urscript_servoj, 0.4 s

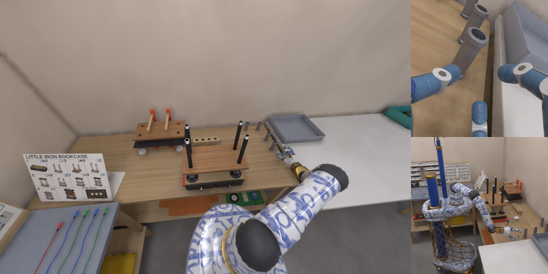R joints 65 79 10 72 -75 -54 116, 571 -461 838, 96 -4 -28, -4 -100 -1, 44, tips 0 -30 147, 26 15 147, -26 15 146. Torso joints 583. Base. Head -6 46. Camera 22 142 1609, 69 -7 -72, -10 -100 0
servoj([1.1412, 1.3803, 0.1736, 1.2650, -1.3122, -0.9410, 2.0200])
rq_move(177)
set_thumb([0.000, -0.030, 0.147])
set_index([0.026, 0.015, 0.147])
set_middle([-0.026, 0.015, 0.146])
set_torso([0.583])
set_base([0.000, 0.000, 0.0000])
set_head([-0.1000, 0.7977])

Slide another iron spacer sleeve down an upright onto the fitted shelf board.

rq_move(175)
set_middle([-0.025, 0.016, 0.146])
set_base([0.005, -0.003, 0.0002])
